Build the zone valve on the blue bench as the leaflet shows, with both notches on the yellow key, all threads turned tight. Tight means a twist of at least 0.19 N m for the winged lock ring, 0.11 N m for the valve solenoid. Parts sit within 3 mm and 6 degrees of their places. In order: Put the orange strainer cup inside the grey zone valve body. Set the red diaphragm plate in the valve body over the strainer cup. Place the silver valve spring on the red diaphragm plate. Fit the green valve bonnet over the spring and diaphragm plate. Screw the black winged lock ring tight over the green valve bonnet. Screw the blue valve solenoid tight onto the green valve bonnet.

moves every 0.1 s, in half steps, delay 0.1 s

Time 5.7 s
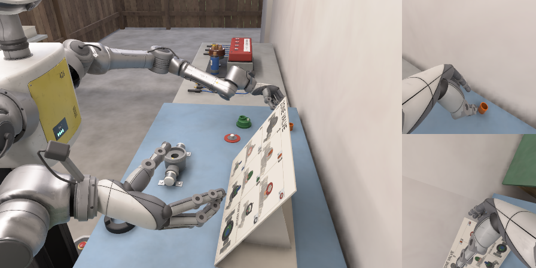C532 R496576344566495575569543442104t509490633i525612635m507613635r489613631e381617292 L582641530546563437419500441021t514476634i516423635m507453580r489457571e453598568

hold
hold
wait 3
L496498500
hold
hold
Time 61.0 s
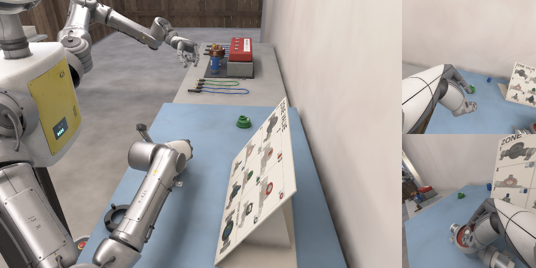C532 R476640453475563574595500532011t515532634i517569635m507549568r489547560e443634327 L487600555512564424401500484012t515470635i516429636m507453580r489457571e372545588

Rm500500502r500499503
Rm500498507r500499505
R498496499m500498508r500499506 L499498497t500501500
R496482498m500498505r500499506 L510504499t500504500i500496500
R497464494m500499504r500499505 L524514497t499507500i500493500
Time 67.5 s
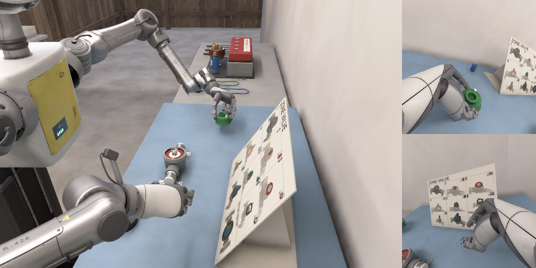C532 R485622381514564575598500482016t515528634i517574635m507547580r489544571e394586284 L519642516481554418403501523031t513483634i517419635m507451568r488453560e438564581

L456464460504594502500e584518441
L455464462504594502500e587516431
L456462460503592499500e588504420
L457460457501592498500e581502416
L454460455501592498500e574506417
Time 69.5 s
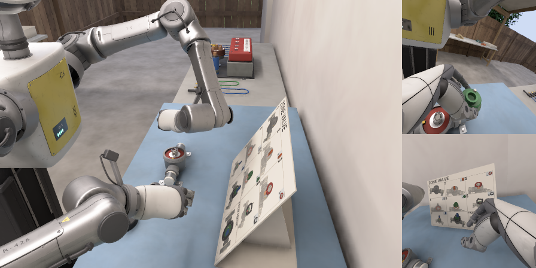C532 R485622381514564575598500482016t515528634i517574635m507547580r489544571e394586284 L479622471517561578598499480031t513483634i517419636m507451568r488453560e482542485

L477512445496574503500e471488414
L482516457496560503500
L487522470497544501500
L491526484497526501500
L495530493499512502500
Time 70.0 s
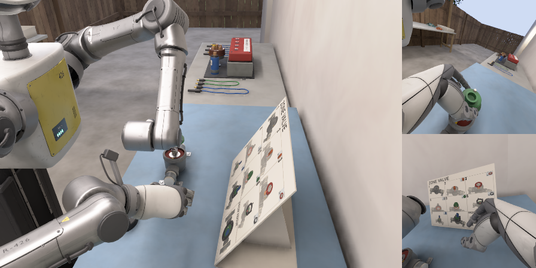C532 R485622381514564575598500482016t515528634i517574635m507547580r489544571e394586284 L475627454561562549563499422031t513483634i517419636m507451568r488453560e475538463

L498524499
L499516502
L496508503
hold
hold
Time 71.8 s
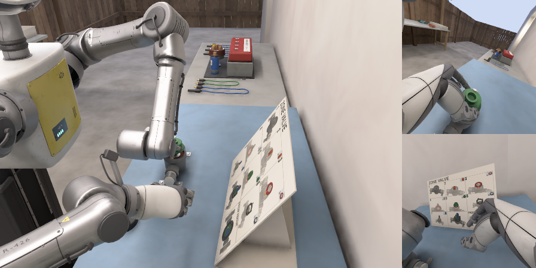C532 R485622381514564575598500482016t515528634i517574635m507547580r489544571e394586284 L475633454563563545559499419031t513482634i516419636m507451568r488453560e476542461

L497518501499500497500t504487498i501512498
L497520501t504485498i502513498
L496518503t504485498
L498516504t503485498i501514498
L498514504t504485498
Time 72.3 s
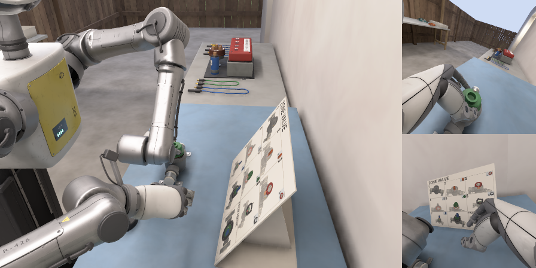C532 R485622381514564575598500482016t515528634i517574635m507547580r489544571e394586284 L475637453564562545559498419031t513482634i516419635m507451568r488453560e476546459

Lt503485498
hold
hold
L499500502t502492499i501507499
Lt500501500i500501500
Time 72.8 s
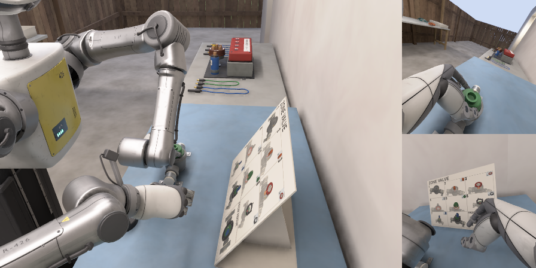C532 R485622381514564575598500482016t515528634i517574635m507547580r489544571e394586284 L475639454564563545559498419031t513482634i515419635m507451568r488453560e476547459

Li500499500
hold
Lt500500499i500499500
Lt500501500i500499500
Lt499505500i500495500m500500501
Li500493500m500501506r500502505
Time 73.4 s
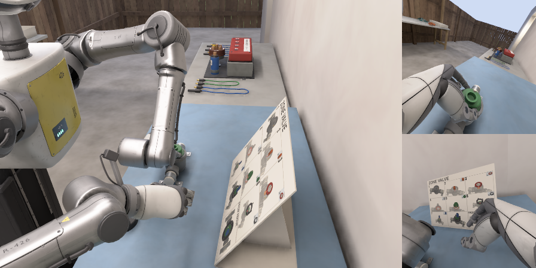C532 R485622381514564575598500482016t515528634i517574635m507547580r489544571e394586284 L475639454564563545559498419034t513485634i515417636m507451568r488453560e476547459

Lt500502500i501495500m500502508r500501505
Lt500499500m500502508r500501506
L497490501m500500506r501501506
L497474501i500501500
L494450499499496502500m500499502r500502504
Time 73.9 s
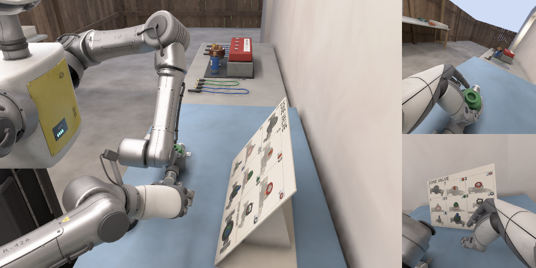C532 R485622381514564575598500482016t515528634i517574635m507547580r489544571e394586284 L475639454564563545559498419039t512488634i516411636m507454577r489455566e476547459

L488428493498486504500r500501502
L468434478490464510500t499505500i500495500m500500501
L443462458479434518500t499508500i500492500
L428488439470410522500t498510500i500489500
L427502429462398520500t498511500i500489500
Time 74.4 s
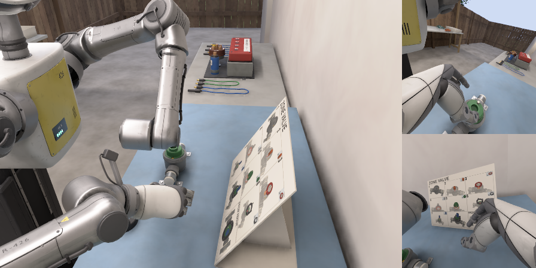C532 R485622381514564575598500482016t515528634i517574635m507547580r489544571e394586284 L468626449547570553577498436046t512491634i516407636m507453580r489457571e477540466

L432510420458392514500t498511500i500489500e533540579
L440516413456392506500t498510499i500490499
L448518406456392497500
L457514402457392491500
L466504398459390483500t500502500
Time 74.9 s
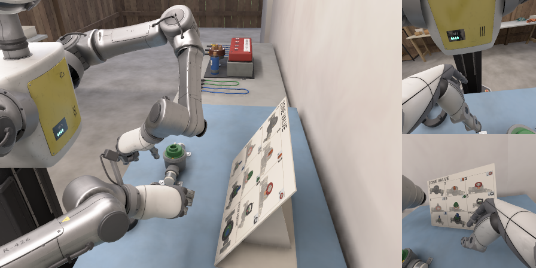C532 R485622381514564575598500482016t515528634i517574635m507547580r489544571e394586284 L451629430496589544599497514069t509506634i516390635m507453580r489457571e484548485

L472490396463390476500
L475484403468398471500
L478490413474412472500
L483510434483434477500
L491536461490460485500
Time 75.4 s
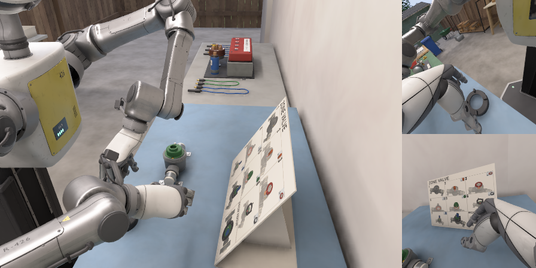C532 R485622381514564575598500482016t515528634i517574635m507547580r489544571e394586284 L443629400494600506543498590072t509509633i516389635m507453580r489457571e479532488

L497548485493480492500
L501540498
L499524502
L496512503
hold
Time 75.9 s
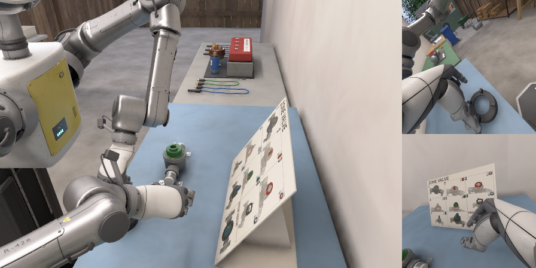C532 R486622381514564575598500482016t515528634i517574635m507547580r489544571e394586284 L443637395500600500524500597072t509509633i516389635m507453580r489457571e473525474

L497500501
hold
hold
hold
hold
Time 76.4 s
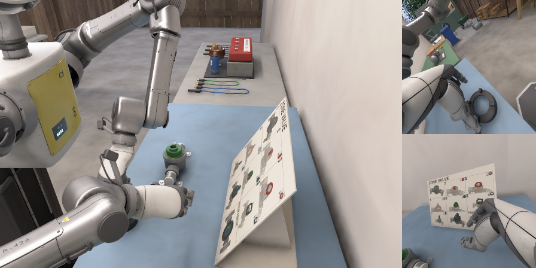C532 R485622381514564575598500482016t515528634i517574635m507547580r489544571e394586284 L442638395500600500524500597072t509509633i516389635m507453580r489457571e473526474

hold
Li502500500m500500504
Li505499500m499498522
Lt500501500i507498500m498476544
Li507498500m500443547
Lm501441529
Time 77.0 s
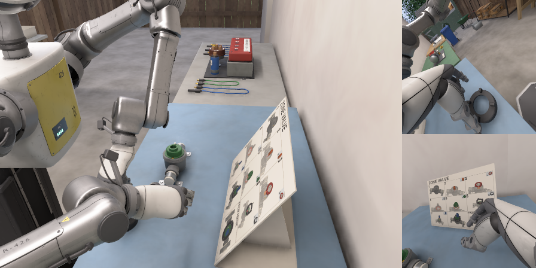C532 R485622381514564575598500482016t515528634i517574635m507547580r489544571e394586284 L442638395500600500524500597080t509510633i522388635m505440617r489457571e473526474

Lm502466509
Lm501484500
hold
L497500501t500499501i500502501m500497500
L497512501
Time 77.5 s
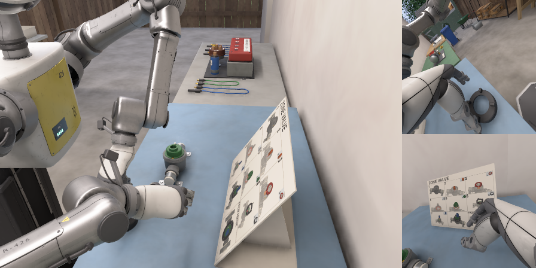C532 R485622381514564575598500482016t515528634i517574635m507547580r489544571e394586284 L442638395500600500524500597104t509510633i525387635m507388635r489457571e473526474

L496526503i500501500
L498542504
L499550502
L497550501
L496542503500498500500
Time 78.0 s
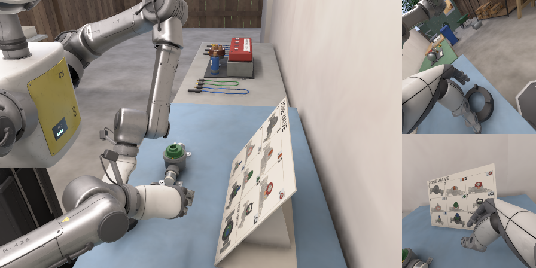C532 R485622381514564575598500482016t515528634i517574635m507547580r489544571e394586284 L442648394500600500524500597104t509509633i525389635m507389635r489457571e475532470

L496532503
L499524502
L499516502
hold
hold
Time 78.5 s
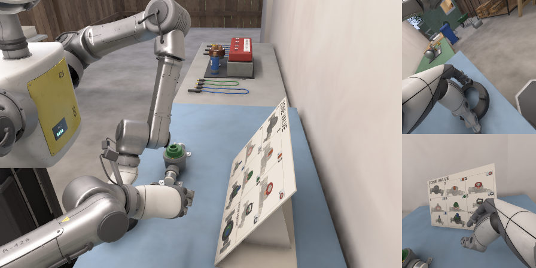C532 R485622381514564575598500482016t515528634i517574635m507547580r489544571e394586284 L442655394500600500524500597104t509509633i525389635m507389635r489457571e477538467

Li500503501m500501500
Lt501497501i500506501m500505500
Lt501493501i500506500m500508500
Lt501491501m500505500
Lt501493500i500503499m500505500
Lt499504499i500501500m500502500
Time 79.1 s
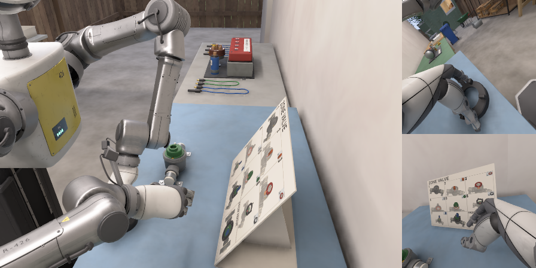C532 R485622381514564575598500482016t515528634i517574635m507547580r489544571e394586284 L442655394500600500524500597091t510503635i525396635m507396635r489457571e477538467

Lt498498501i500506502m500507500r500500498
Lt499486503i500508502m500509500r500500497
L496494503t500477501i500513500m500513499r500500497
L496480503t500479501r500500497
L499462502t500480501i499511500r500500497
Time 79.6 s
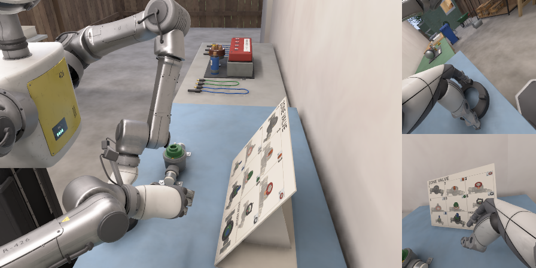C532 R485622381514564575598500482016t515528634i517574635m507547580r489544571e394586284 L442655394500600500524500597087t510502635i526400636m507399636r489456569e477538467

L499450502t500480501r500500497
L499452502t500480501r500499497
L497468501t500480501r500499497
L496488503t500480501r500499497
Lt500480501r500499497
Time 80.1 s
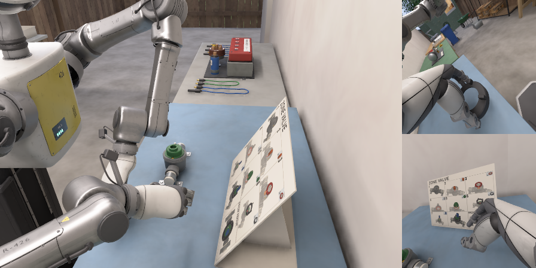C532 R485622381514564575598500482016t515528634i517574635m507547580r489544571e394586284 L442645394500600500524500597085t510501635i526401636m507400635r489456564e475530470

Lt500480501
L499496502t500480501r500499499
L502482508500502500500t500480501r500499499
L508470518500504500500t499480501
L528464549500512500500t499480501
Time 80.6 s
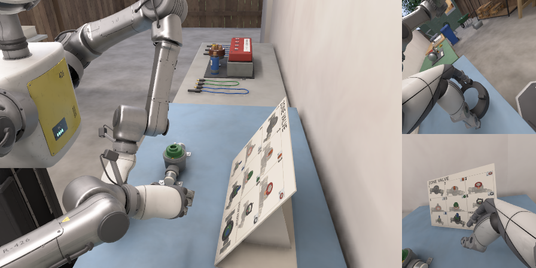C532 R485622380514564575598500482016t515528634i517574635m507547580r489544571e394586284 L442643395500600500524500597085t510501635i526401636m507400635r489454560e475530472

L549466583500518500500t499480501
L563466607500524500500t499480501e534550677
L565464616500530500500t499480501e520562683
L564460618501532498500t499480501e502562678
L559458618501530498500t499480501e484550657
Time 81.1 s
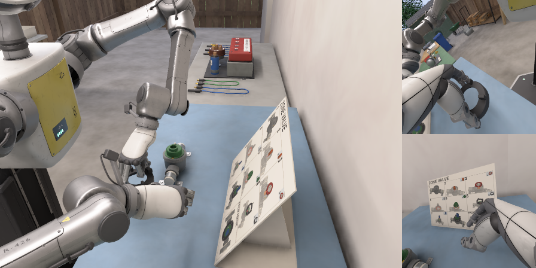C532 R486622381514564575598500482016t515528634i517574635m507547580r489544571e394586284 L455635415501600499540500592085t510501634i526401636m507400635r489454560e480536507

L559460618t499480501e466526639
L557466617501500498500t499481501
L555472613501482498500t499481501
L548484601501470498500t499480501
L534512573503474499500t499480501
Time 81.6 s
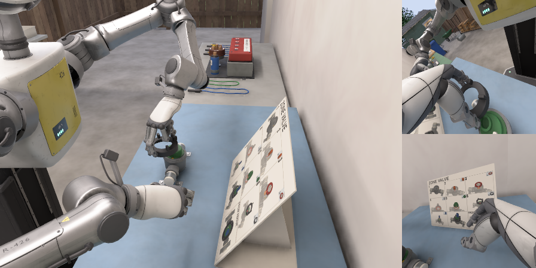C532 R485622381514564575598500482016t515528634i517574635m507547580r489544571e394586284 L470625444503600498547500588085t510502634i526401636m507400635r489454560e471542543

L519538540502484501500t499480501
L509548516t499480501
L502540505t499480501
L496526503501500498500t499480501
L496516503t499480501
